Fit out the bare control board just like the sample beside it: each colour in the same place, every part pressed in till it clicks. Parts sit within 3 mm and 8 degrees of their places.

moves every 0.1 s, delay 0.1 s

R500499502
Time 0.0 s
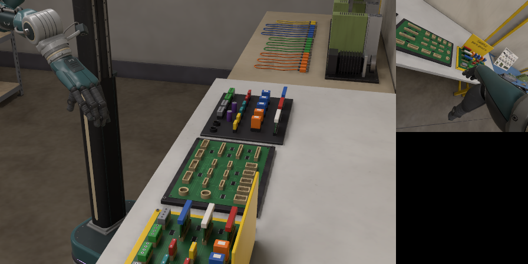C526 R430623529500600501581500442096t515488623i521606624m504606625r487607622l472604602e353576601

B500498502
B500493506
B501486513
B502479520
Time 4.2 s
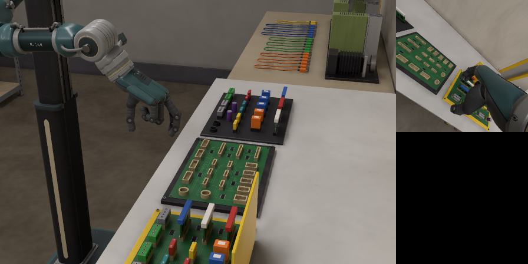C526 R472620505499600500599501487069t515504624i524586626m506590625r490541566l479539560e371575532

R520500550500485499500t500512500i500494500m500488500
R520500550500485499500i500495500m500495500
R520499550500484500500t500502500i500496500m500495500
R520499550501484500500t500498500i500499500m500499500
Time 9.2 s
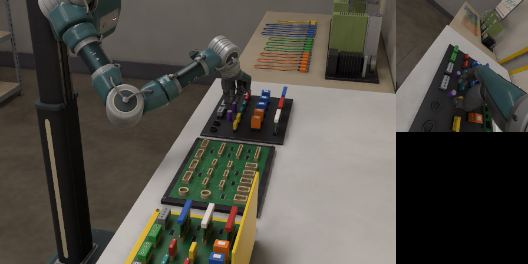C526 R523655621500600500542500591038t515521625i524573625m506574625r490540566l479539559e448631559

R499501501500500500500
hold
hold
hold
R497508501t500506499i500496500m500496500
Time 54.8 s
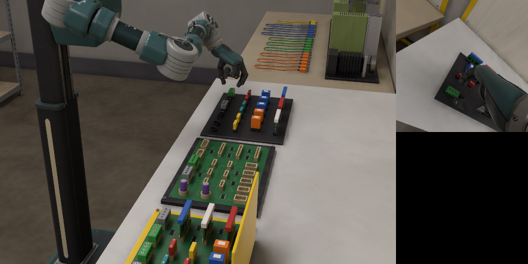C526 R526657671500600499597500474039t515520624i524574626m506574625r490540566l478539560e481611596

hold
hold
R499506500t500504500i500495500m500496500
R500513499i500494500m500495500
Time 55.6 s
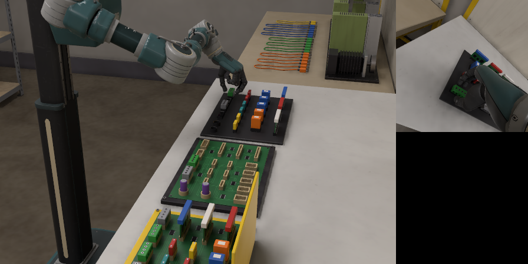C526 R526664671500600500597500474028t515524624i524567626m506568625r490540566l478539560e480614597

Rt500503500i500494499m500495500
Rt500504500i500494499m500495500
R499500500i500494500m500495500
Rt500501500i500501500m500495500
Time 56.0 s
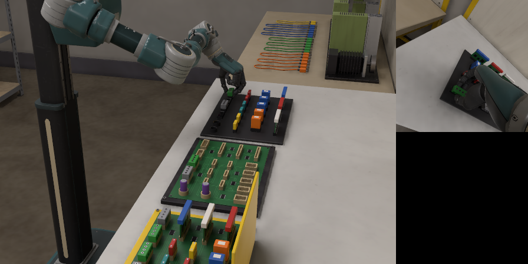C526 R526664671500600500597500474019t515527624i524560625m506562625r490540566l478539560e480614597

Rt500499500i500501500m500495500
R499499500t500505499i499496499m500498499r500500499
R499494500t501512497i499492498m500496497r500500498l501500498
R498487500t501518495i498490497m500493496r500500497
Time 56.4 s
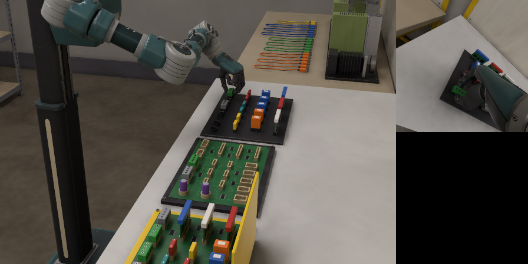C526 R526664671500600500597500474016t515528624i524559626m506559626r490540566l478539560e480614597

R498475497t501518495r500500497l501501497
R497468491500499500500i498490497m499492497r500500497e506485489
R494471478r500500497l501500497e504486476
R491480465m499492496r500500497l500500498e498492464
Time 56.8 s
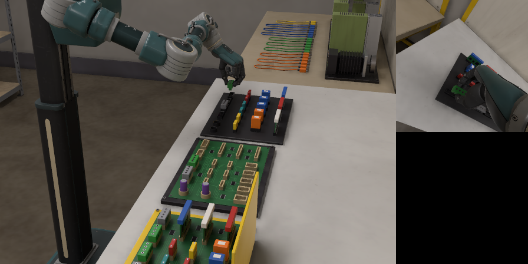C526 R526655670500600500597500474013t515530624i524558626m507559625r490540563l479540557e481610594

R488490455t502517495r500500497l500500498e492498456
R486497449r500501497l500500498e486501451
R486500448e482500449
R486500449r500501498l500501498e479497450
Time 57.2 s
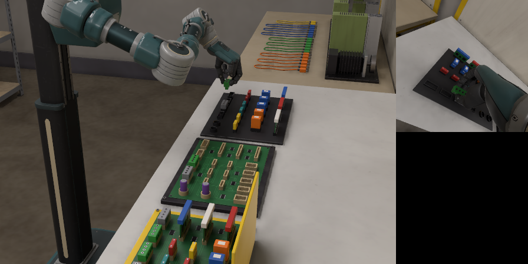C526 R521649651500600500597500475013t515530624i524557626m506558625r490540559l479540554e478609576

R486500449e476496451
R486500449e472495452
R487499449r500501499l500501499e468493453
R487499449e464491455
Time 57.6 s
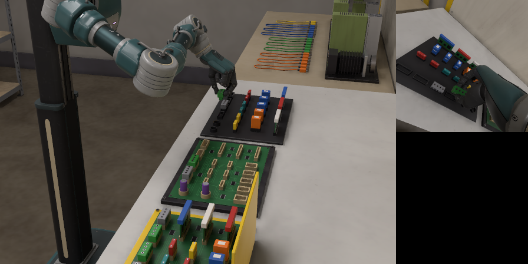C526 R515649628500600500597500475013t515530624i524557626m506558625r490541557l478541552e468607554

R487500449e461490458
R486500450r499501499e458488460
R486500450e454487463
R487499449e451484466
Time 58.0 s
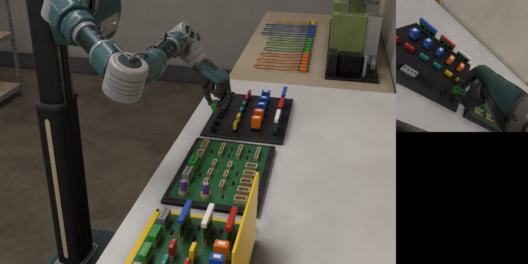C526 R510649605500600500597500475013t515530624i524557626m506558625r490542557l478542552e451603536

R487499449e449483470
R487500449e449481475
R486503450e448481479
R487507451e450483484
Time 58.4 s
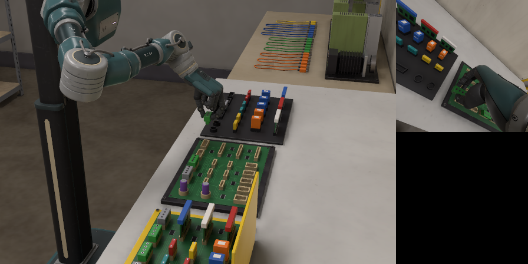C526 R504649583500600500597500475013t515530624i524557626m506558625r490542556l478542551e429595523

R488515455e457488490
R490521462e466492494
R493519475e479495497
R496513487
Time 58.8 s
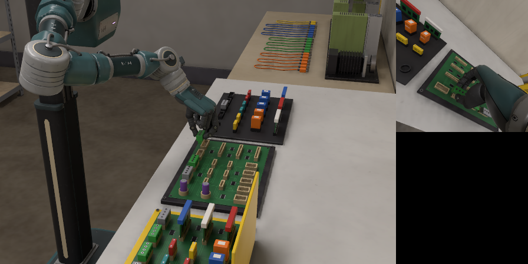C526 R499654564500600500597500475013t515530624i524557626m506558625r490542556l478542551e411590518

R499506496
hold
hold
hold
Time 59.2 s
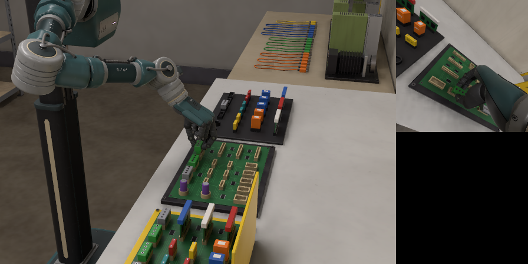C526 R498659559500600500597500475013t515530624i524557626m506558625r490542556l478542551e409590518

hold
hold
R499499502
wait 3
R501500501503502503500
R503500500506503505500
R502500501505502504500
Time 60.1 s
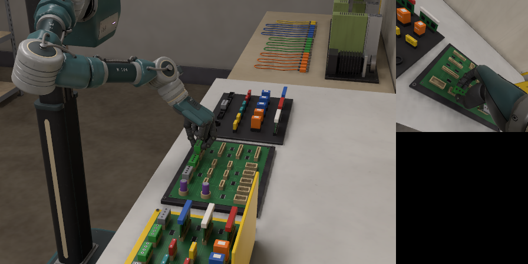C526 R498659559498600502596502473013t515530624i524557626m506558625r490542556l478542551e409590518

R500501501t503517495i498490496m500493497r500501500l500500499
R499501502
R499502502
R500503502
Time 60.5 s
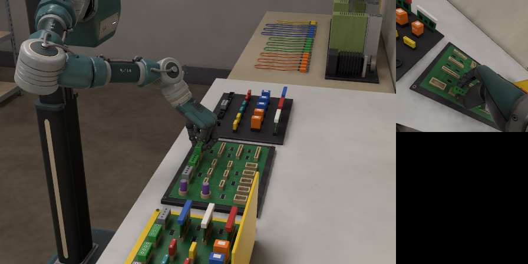C526 R499660559495600507596507472013t515530624i524557626m506558625r490543556l478542551e410590518

R500504501
R499503501
R499503501
hold
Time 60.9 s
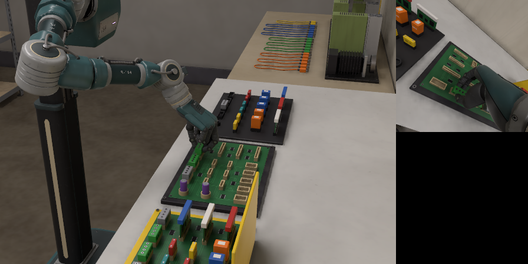C526 R499661559495600507596507472013t515530624i524557626m506558625r490543556l478542551e410590518

hold
hold
hold
R499500501t504526490i497485494m499489495l501500501
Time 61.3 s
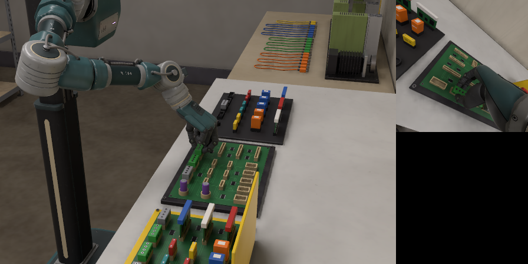C526 R499662559495600507596507472013t515530624i524557626m506558625r490543556l478542551e411591518

R499501501t505534486i496482492m499485493
R499502502t505534485i496481492
R500502502t505534485i497480491m499484492
R500503501
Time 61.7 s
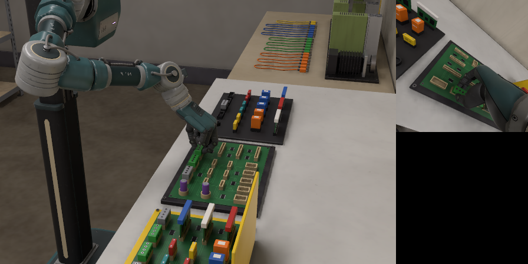C526 R499662559495600506596507472012t515531624i522558626m507558625r490543556l478542551e411591518

R499505502
R499509503i491483493m497486493
R499513504
R499514503t503536484i492485493m497486492
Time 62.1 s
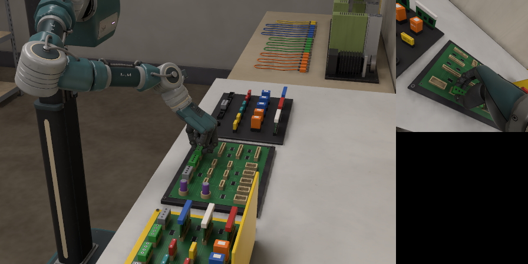C526 R499663559496600506596506472012t516529624i528555625m508556624r490543556l478542551e411591518

R498512502
R498506502
R498501502
R499498502
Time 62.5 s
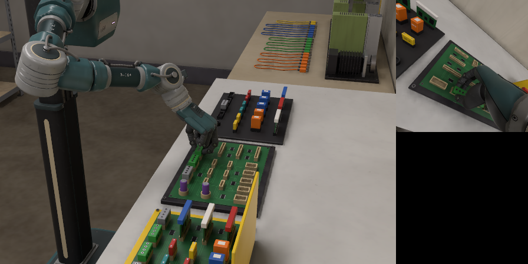C526 R499663559495600506596506472012t515529624i526555625m507556624r490543556l478542551e411591518

R499497502
R499496502
hold
hold
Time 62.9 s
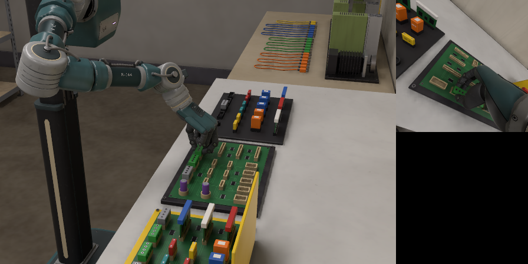C526 R499663559495600507596507472012t515529624i526555625m507557624r490543556l478542551e411591518

R499498502t502519494i497492497m499492496
Rt500499500i500499500m500499500
R499493502i500501500m500501500
R499488502t500498500i500501500m500501500
R499486502i500502499m500502499
